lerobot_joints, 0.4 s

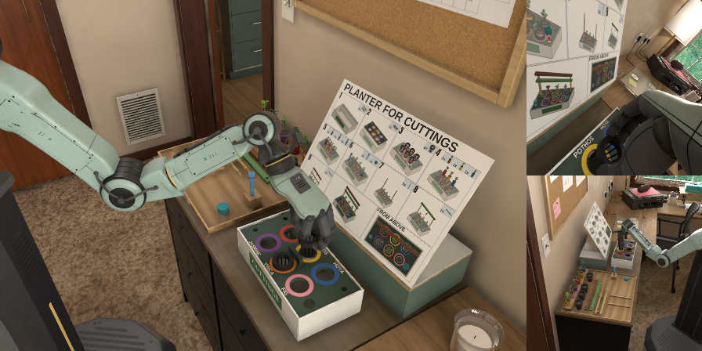R joints 82 31 89 -29 -92 40, 82 -661 890, -4 -2 -100, -66 -75 4, 41, tips 19 26 149, 31 85 150, 8 87 150, -14 51 68. Torso joints 590. Base. Camera -651 -656 1604, 79 10 -60, 11 -99 -2
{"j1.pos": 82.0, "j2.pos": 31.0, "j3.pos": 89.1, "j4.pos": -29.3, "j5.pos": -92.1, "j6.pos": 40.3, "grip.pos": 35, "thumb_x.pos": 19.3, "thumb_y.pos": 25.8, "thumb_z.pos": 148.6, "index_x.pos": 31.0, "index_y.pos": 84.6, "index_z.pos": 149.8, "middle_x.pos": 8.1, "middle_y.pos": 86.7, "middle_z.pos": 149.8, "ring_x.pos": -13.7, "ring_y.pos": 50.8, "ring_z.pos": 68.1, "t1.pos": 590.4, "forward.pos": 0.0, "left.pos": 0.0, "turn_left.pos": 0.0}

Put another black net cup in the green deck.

{"j1.pos": 81.9, "j2.pos": 29.0, "j3.pos": 86.0, "j4.pos": -29.7, "j5.pos": -87.7, "j6.pos": 42.7, "grip.pos": 22, "thumb_x.pos": 19.8, "thumb_y.pos": 30.3, "thumb_z.pos": 148.1, "index_x.pos": 30.5, "index_y.pos": 82.6, "index_z.pos": 149.8, "middle_x.pos": 8.1, "middle_y.pos": 84.2, "middle_z.pos": 149.3, "ring_x.pos": -13.7, "ring_y.pos": 51.3, "ring_z.pos": 67.5, "t1.pos": 590.4, "forward.pos": 0.0, "left.pos": 0.0, "turn_left.pos": 0.0}
